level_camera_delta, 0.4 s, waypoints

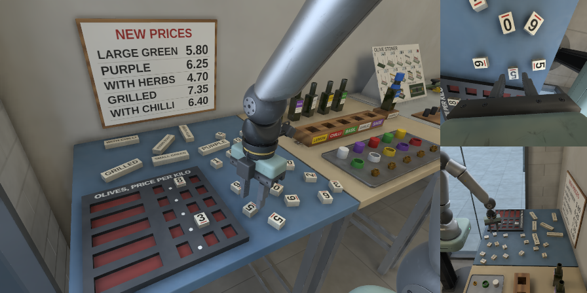R 82 366 404, -1 100 0, 67 0 -74, 36. Base. Camera 413, 1 50 86, 100 -2 0

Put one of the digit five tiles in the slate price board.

R499524500500499500500 B500500500
